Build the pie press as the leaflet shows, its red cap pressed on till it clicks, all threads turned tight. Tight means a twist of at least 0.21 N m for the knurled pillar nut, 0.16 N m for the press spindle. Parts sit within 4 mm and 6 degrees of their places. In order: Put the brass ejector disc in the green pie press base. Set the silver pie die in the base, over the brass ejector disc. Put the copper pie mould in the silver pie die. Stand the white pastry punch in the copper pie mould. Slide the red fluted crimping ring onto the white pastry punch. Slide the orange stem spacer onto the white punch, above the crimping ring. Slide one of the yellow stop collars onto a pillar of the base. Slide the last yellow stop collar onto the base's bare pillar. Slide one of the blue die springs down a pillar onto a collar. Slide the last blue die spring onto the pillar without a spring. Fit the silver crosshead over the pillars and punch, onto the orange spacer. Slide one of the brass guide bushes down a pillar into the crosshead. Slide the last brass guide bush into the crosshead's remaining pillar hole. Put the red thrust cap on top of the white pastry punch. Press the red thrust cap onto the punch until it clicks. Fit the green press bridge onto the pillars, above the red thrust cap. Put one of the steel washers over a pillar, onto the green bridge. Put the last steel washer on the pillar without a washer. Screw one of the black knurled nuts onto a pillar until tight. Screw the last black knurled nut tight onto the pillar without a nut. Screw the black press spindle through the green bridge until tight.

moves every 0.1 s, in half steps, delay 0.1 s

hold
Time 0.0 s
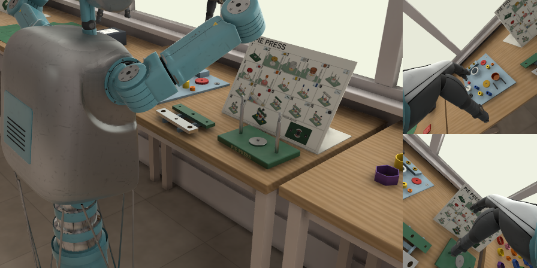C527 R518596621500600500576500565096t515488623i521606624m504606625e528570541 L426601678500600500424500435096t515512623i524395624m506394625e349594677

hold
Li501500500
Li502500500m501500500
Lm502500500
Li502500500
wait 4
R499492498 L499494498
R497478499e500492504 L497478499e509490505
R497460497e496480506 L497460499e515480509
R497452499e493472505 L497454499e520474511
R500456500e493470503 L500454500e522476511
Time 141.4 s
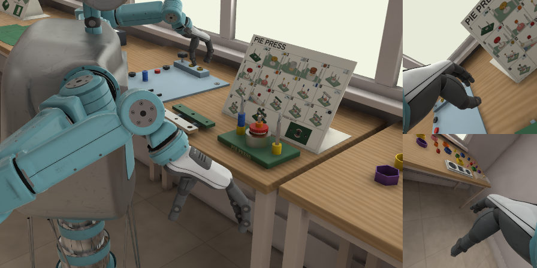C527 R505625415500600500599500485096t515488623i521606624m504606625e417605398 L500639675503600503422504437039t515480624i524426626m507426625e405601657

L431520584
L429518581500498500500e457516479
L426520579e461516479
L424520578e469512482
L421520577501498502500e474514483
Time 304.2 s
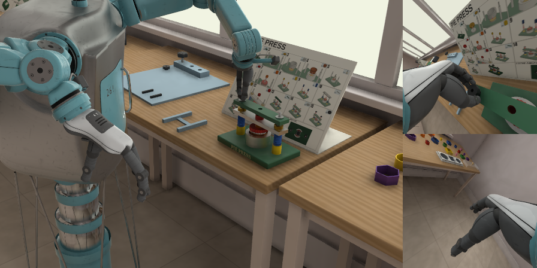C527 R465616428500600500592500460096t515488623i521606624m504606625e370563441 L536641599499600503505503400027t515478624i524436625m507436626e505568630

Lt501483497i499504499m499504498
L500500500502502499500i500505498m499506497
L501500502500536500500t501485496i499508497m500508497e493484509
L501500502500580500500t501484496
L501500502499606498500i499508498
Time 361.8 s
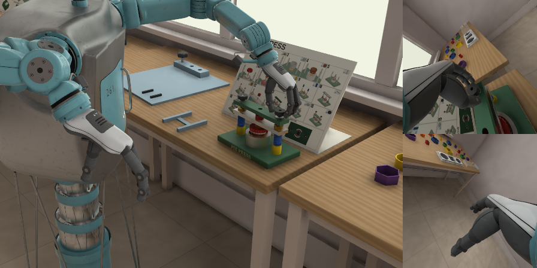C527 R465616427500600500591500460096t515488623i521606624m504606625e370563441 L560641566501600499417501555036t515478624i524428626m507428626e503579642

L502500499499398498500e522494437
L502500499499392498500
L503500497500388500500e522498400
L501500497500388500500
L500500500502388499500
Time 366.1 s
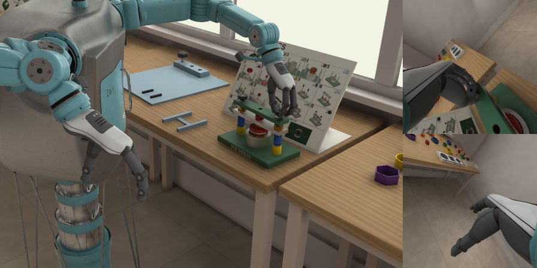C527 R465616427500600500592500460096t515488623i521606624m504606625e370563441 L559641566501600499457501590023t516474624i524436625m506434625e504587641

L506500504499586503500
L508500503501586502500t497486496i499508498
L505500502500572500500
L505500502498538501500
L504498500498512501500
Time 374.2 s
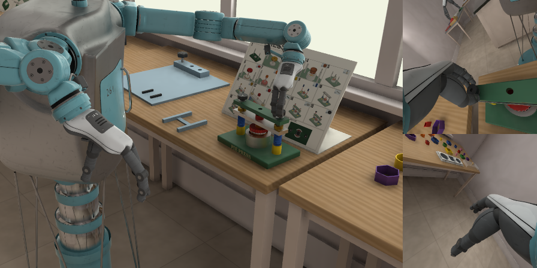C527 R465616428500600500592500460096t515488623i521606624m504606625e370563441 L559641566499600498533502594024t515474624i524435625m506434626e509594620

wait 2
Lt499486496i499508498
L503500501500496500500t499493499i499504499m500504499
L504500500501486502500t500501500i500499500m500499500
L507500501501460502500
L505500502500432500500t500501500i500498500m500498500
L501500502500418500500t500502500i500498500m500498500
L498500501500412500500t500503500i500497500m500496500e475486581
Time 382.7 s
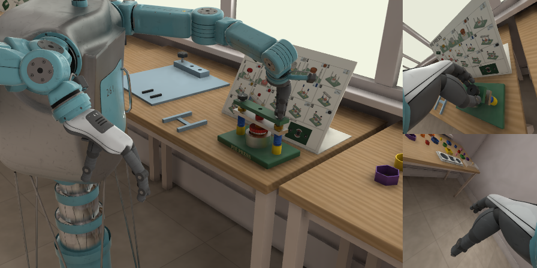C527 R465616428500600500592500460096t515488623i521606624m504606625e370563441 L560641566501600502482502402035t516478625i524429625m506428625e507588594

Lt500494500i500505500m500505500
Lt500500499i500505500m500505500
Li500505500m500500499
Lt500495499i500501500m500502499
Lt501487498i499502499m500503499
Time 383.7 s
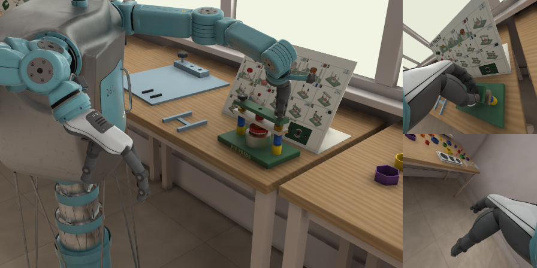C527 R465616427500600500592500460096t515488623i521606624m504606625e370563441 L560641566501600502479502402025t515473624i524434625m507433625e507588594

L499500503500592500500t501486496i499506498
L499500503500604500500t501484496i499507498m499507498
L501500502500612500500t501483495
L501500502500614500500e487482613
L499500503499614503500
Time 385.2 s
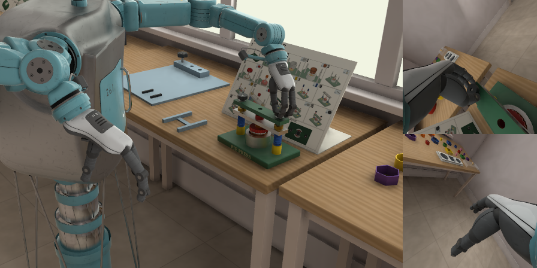C527 R465616428500600500592500460096t515488623i521606624m504606625e370563441 L560642566500600499465501594024t516473624i524434625m506434625e503588642

L503500501498584501500
L504500500500582500500
L503500501500568500500
L502500499500538500500
hold
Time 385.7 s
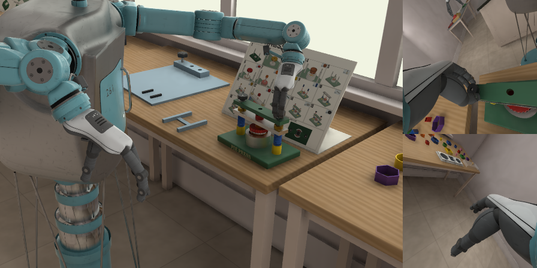C527 R465616427500600500591500460096t515488623i521606624m504606625e370563441 L560642566499600498533502594024t516472625i524434625m507433625e509594619

hold
hold
L502500499500496500500t498491498i499505499m500504499
L502500499500488500500t500498500i500501500m500501500
L502500499500462500500t500501500i500499500m500499500
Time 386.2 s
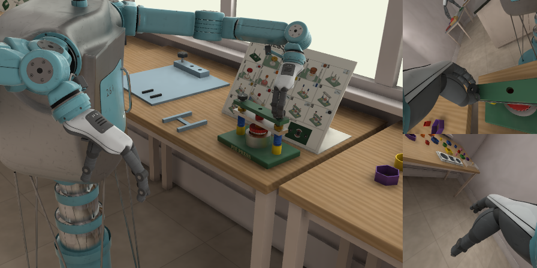C527 R465616428500600500592500460096t515488623i521606624m504606625e370563441 L560642566499600498530502595025t516473625i524434625m507433626e509594621

L502500499503432501500t500501500i500498500m500499500
L498502501500416500500t500501500i500498500m500497500
L497500499498414501500t500502500i500497500m500497500e472488585
L497500499498414501500t500504500i500495500m500496500
L499498498498414501500i499495500
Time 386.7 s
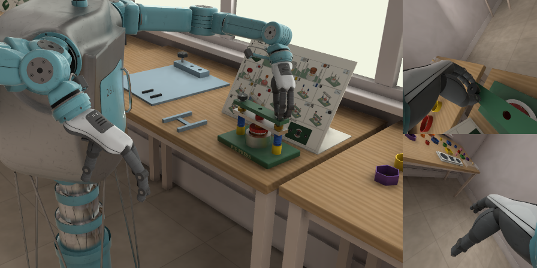C527 R465616428500600500591500460096t515488623i521606624m504606625e370563441 L560642566500600499462501592032t516476625i525429625m507429626e504592641

L497500499497416499500i499499500
L497500499500416500500
L499500498500412500500
L503500497499406498500
L504498498499398498500
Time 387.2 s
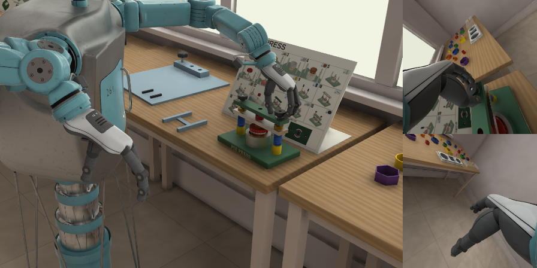C527 R465616428500600500592500460096t515488623i521606624m504606625e370563441 L560642566501600500408501538036t516478625i524428625m507428626e504588641

L502500499500390500500
L502500499500388500500
L501500497502388499500
L502500499502388499500e516506390
L500500500502388499500
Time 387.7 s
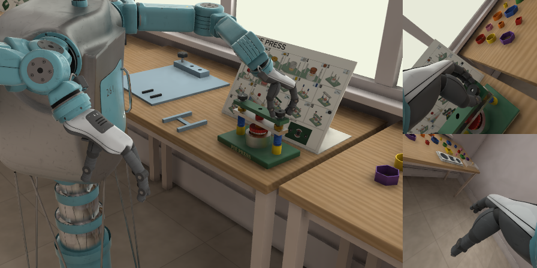C527 R465616428500600500591500460096t515488623i521606624m504606625e370563441 L560642566502600501418502443036t516478625i524428625m507428626e509590619

L500500500502392499500e501488385
L497504499501396502500e492476385
L499498498500428500500
L499498498500470500500
hold
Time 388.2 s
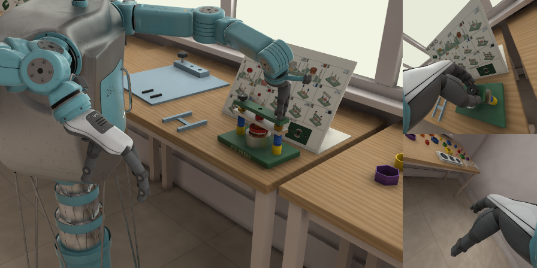C527 R465616427500600500592500460096t515488623i521606624m504606625e370563441 L560642566501600502475503403036t516478625i524428625m507428626e508588597

L500500500500500500500
L500500500
Lt500496500i500502500m499503500
Lt500493500i500505500m499506500
Li500505500
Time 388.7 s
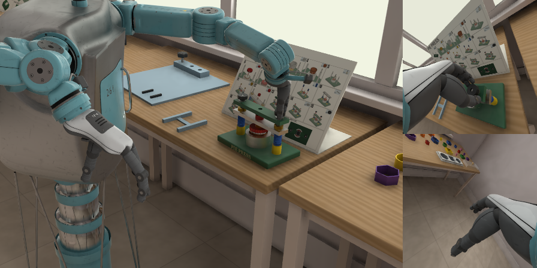C527 R465616428500600500591500460096t515488623i521606624m504606625e370563441 L560642566501600502475503403031t516476625i524430626m506430626e508588596

Lt499498499i500505500m500506499
Li500505500m500506499
Li500506500m500501499
Lt500492498i500502499m500502499
Lt501485497i499503498m500504498
L499500498500504500500t501482496i499504498m500506498
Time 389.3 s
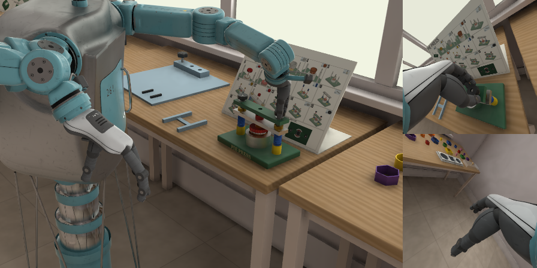C527 R465616428500600500592500460096t515488623i521606624m504606625e370563441 L560642566501600503475503403026t515476624i524436626m506434625e508588596

L500500500500534500500t501486497i499504499m500505498
L501500502500574500500i499505499m500506498e511480580
L501500502500600500500i499506499
L501500502500608500500t501485496i499507498
L501500502498610501500t501484496m500507498e493482611
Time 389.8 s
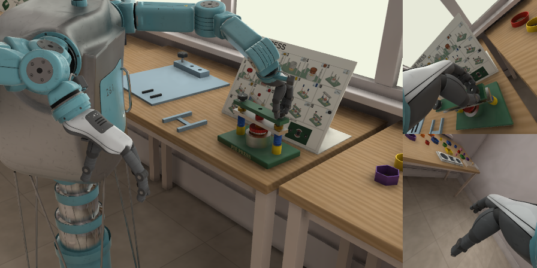C527 R465616427500600500592500460096t515488623i521606624m504606625e370563441 L560642566502600502429503430024t516474624i523434625m506434625e509584615

L501500502499610503500t501483496i499508498
L499500503499612503500i499507498m500507497
L501500502498612501500e474498590
L500500500498604501500
L498500501500596500500e481496549
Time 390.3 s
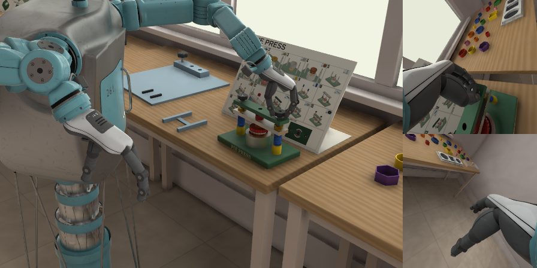C527 R465616428500600500591500460096t515488623i521606624m504606625e370563441 L560642566501600500402501522024t516473625i524434625m506434625e504582639

L500500500498590501500
L501500502498582501500
L501500502497578499500
L503500501499578498500
L502500499500582500500e511550470
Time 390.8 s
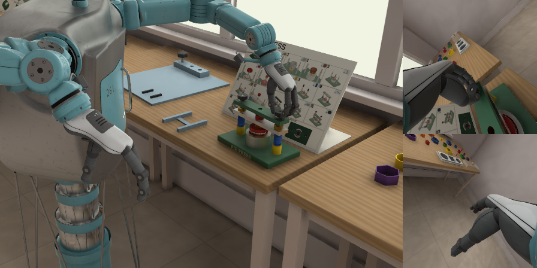C527 R465616428500600500592500460096t515488623i521606624m504606625e370563441 L560642566500600498439501579024t516473625i524434625m506434625e503585644

L502498499500588500500e516558448
L500500500500590500500
L503500501500588500500t498484496i499509498
L500500500500576500500
L500500500500544500500
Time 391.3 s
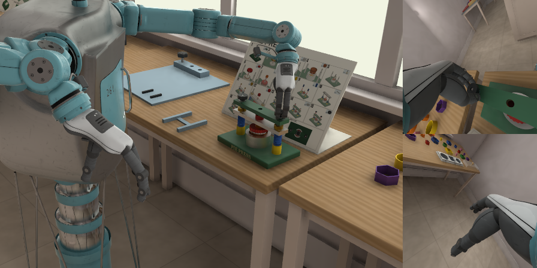C527 R465616428500600500592500460096t515488623i521606624m504606625e370563441 L560642566498600498518502598024t517473625i524434626m507434625e508595624

L500500500502516499500
hold
hold
L500500500502498499500t499490497i499506498m500505498
L500500500500488500500t500498500i500501500m500501500
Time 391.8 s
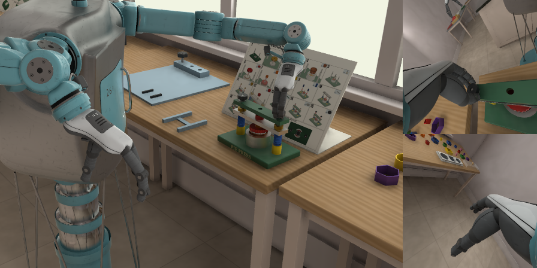C527 R465616427500600500592500460096t515488623i521606624m504606625e370563441 L560642566499600498530502595024t516473625i524434626m507434625e509594621

L500500500500458500500t500501500i500499500m500499500
L501500502500426500500t500501500i500498500m500498500
L498500501500412500500t500501500i500497500m500498500
L498500501500410500500t501502500i500497500m500498500e476480574
L500500500500412500500t500505500i500495500m500495500
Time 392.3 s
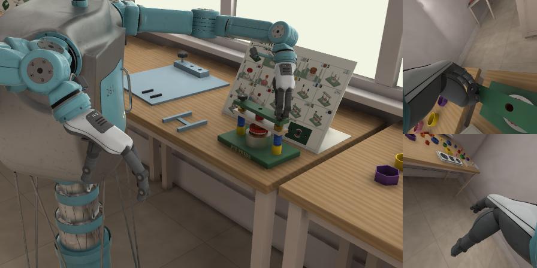C527 R465616428500600500592500460096t515488623i521606624m504606625e370563441 L560642566500600499478501597029t515475625i524431626m507431625e504594640

L499500498497414499500t500504500i500497500
L497500497497416499500t499502500m500498500
L499500498498416501500
L502500499500410500500
L502500499500404500500
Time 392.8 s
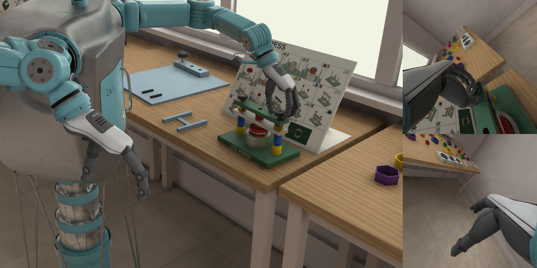C527 R465616428500600500592500460096t515488623i521606624m504606625e370563441 L560642566501600499416501554036t515479625i524428626m507428625e503589643

L501498497499396498500
L501498497499390498500
L502500499502388499500
L502500499502388499500
L502500499500388500500e513506389
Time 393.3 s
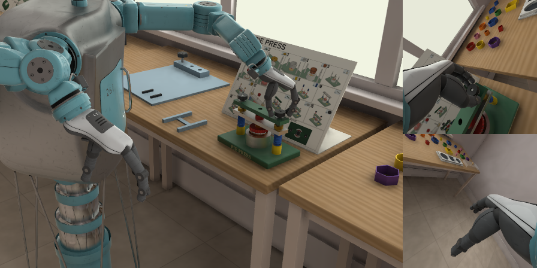C527 R465616428500600500592500460096t515488623i521606624m504606625e370563441 L560642566502600500407502463036t515479625i524428626m507428625e509591622

L499502498501390502500e505494386
L497502499503394501500e498478384
L500500500502402499500e490480390
L502496499502434499500
L500498500500474500500
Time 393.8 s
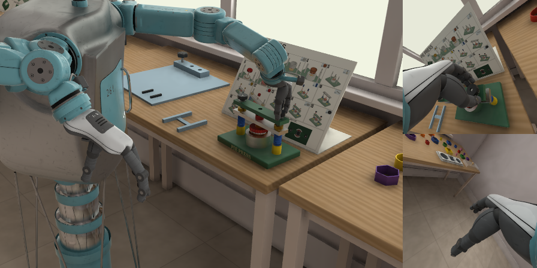C527 R465616427500600500591500460096t515488623i521606624m504606625e370563441 L560642566501600503475503403036t515479625i524428626m507428625e508588595

hold
hold
L500502500500500500500t500496500i500503500m500502500
Lt500492500i500506500m500505500
Li500506500
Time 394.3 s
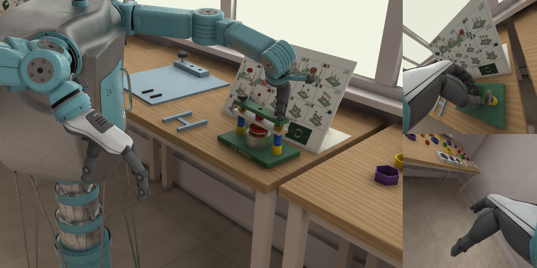C527 R465616427500600500591500460096t515488623i521606624m504606625e370563441 L560642566501600503480503402033t515477625i524429626m507429625e507589595

Lt500498499i500507500m500505500
Li500507500m500505500
Lt500495499i499502500m500501500
Lt501488498i499503499m500502499
Lt502481496i499505498m499504498
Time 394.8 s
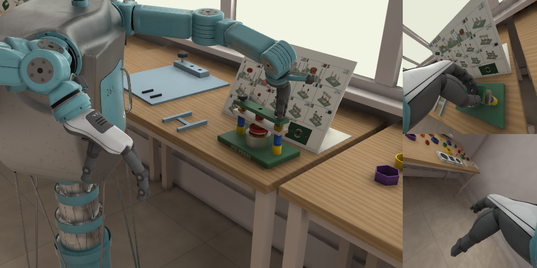C527 R465616428500600500592500460096t515488623i521606624m504606625e370563441 L560642566501600503480503402026t515476625i524436626m507434626e507589595

L500500500500502500500t502479494i499507497m499506497
L500500500500532500500t501481495i499508497m499507497
L501498502500570500500i498509497m500508497
L499498503500596500500e510476606
L499500503500608500500
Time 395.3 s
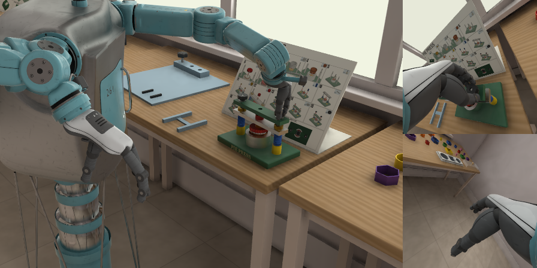C527 R465616427500600500592500460096t515488623i521606624m504606625e370563441 L560642566501600502457503410024t515473625i524435625m506433625e509588602

L499500503499612503500
L499500503499614503500e486486614
L499500503498616501500
L499500503500616500500e474496597
L501500502500610500500
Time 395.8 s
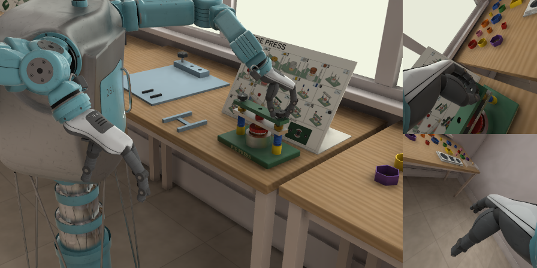C527 R465616428500600500592500460096t515488623i521606624m504606625e370563441 L560642566502600500400502498024t515473625i524435625m506434625e506583635

L499500503498600501500e478494557
L499500503498590501500
L501500502498584501500
L501500502498582501500
L503498501498580501500
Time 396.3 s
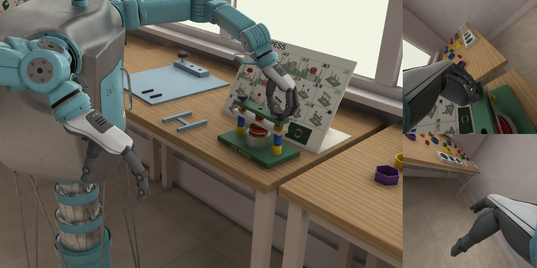C527 R465616427500600500592500460096t515488623i521606624m504606625e370563441 L560642566500600499432501573024t516473625i524434625m506434625e503585644

L503498501500584500500e510550472
L503498501500588500500e516562448
L503498501498588501500
L503500501498582501500t499482495
L502500499500578500500
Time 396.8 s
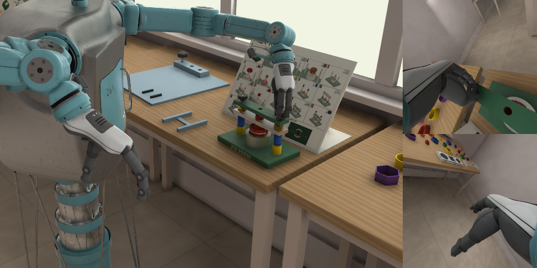C527 R465616428500600500591500460096t515488623i521606624m504606625e370563441 L560642566499600499502501600024t516472625i524434626m506434625e507595630

L502498499500560500500
L500498500500530500500
hold
hold
Lt499488497i500508498m500505498
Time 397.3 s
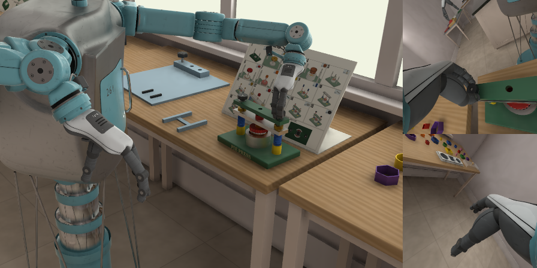C527 R465616428500600500592500460096t515488623i521606624m504606625e370563441 L560642566499600498535502594024t515472625i524434626m506434625e509594618

hold
Li499508498
hold
L499496498
hold
hold
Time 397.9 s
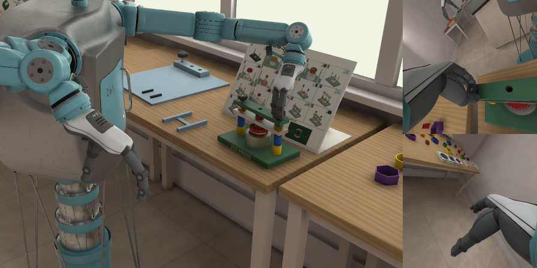C527 R465616428500600500592500460096t515488623i521606624m504606625e370563441 L560642566499600499535501594024t515473625i524434626m507433625e509594618

L500498500500498500500t499490498i499506499m500504499
L500498500500490500500t500497500i500502500m500501500
L500498500500462500500t500501500i500499500m500499500
L500498500500432500500t500501500i500498500m500499500
L498498501500418500500t500501500i500497500m500498500e476500600
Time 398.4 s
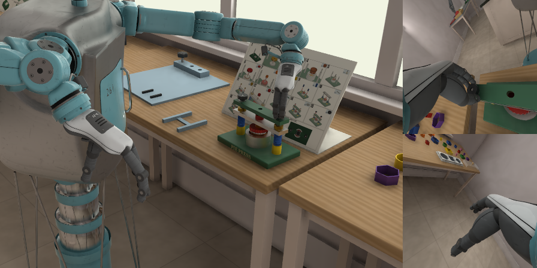C527 R465616427500600500592500460096t515488623i521606624m504606625e370563441 L560642566499600499517501599027t514475625i524434626m507432625e508595623

L498500501498412501500t500502500i500497500m500497500
L498502501498410501500t500505500i500495500m500495500
L497502499498412501500t501504499
L497500497500414500500t501502499i499498499m500498499
L498500496500412500500m500501500
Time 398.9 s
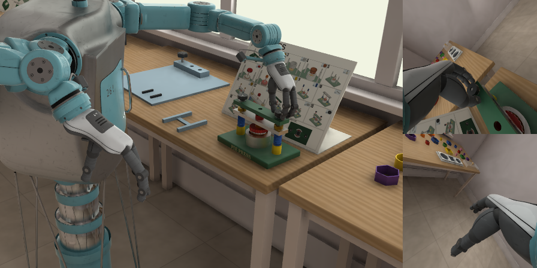C527 R465616428500600500592500460096t515488623i521606624m504606625e370563441 L560642566500600499442501582036t515479625i524428626m507427625e503592643

L502500499499408498500
L502500499499404498500
L502498499499398498500
L502500499500392500500
L504500498500390500500
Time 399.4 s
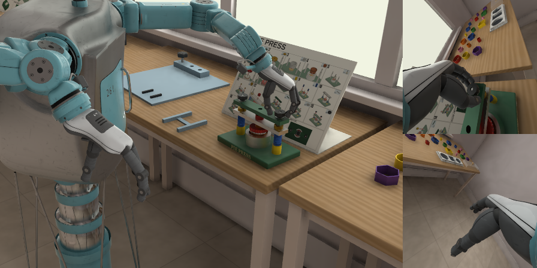C527 R465616428500600500591500460096t515488623i521606624m504606625e370563441 L560642566502600500400502509035t515478624i523428625m507428625e505590638

L502500499502388499500e523502396
L500500500502388499500
L499500498502390499500e508502387
L499504498501390502500e501484381
L499502498501400502500e494474388
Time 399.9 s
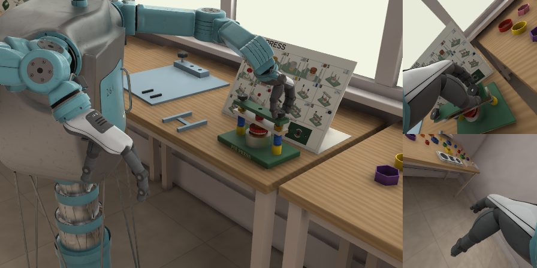C527 R465616428500600500591500460096t515488623i521606624m504606625e370563441 L560642566501600502446502416035t515478624i523428625m507428625e509590607

L500498500502438499500
L498498501
hold
L500500500500500500500
hold
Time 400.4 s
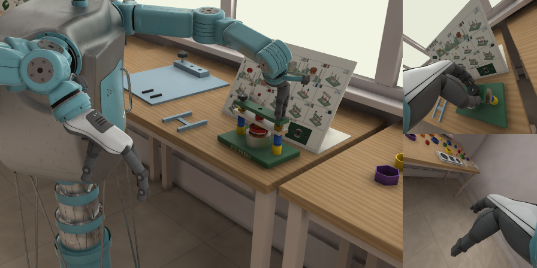C527 R465616428500600500592500460096t515488623i521606624m504606625e370563441 L560642566501600503471503404035t515478624i523428625m507428625e508588598

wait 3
L501502502
hold
hold
Li500499500m500501500
Lt500495500i500504500m500505500
L502500499
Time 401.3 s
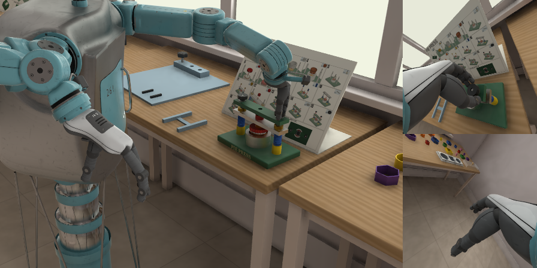C527 R465616428500600500592500460096t515488623i521606624m504606625e370563441 L560642566501600503472503404035t515478624i523428625m507428625e508588598

Lm500505500
L500500500t500501500i500504500m500506500
hold
Li500504501m500500499
Li500504500
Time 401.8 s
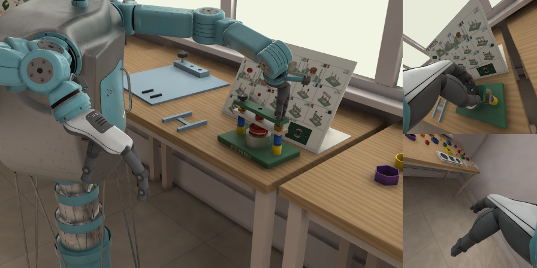C527 R465616428500600500592500460096t515488623i521606624m504606625e370563441 L560642566501600503472503404028t515477624i523434625m507435626e508588598

Li500504500
Lt500498500i500501500m500502500
Lt501492499i500504499m500505499
Lt501490498i499505498
Lt501492499
L500500500500526500500t501491498m499505498
L500500500500568500500t501490497i499506498
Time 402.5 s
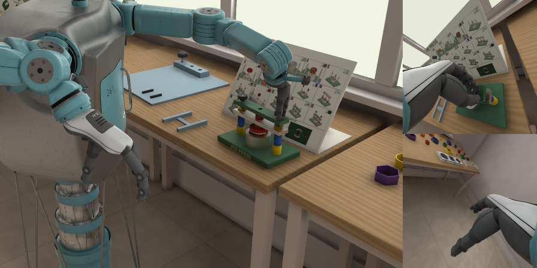C527 R465616427500600500592500460096t515488623i521606624m504606625e370563441 L560642566501600503465503406025t515475624i524436625m507435625e508588600

L500500500498596501500e507478603
L498500501498606501500t500489497i499507498m500506498
L497500499498610501500t500487497
L497500499500610500500t500485497i499508498m500506498e484490606
L497500499500610500500
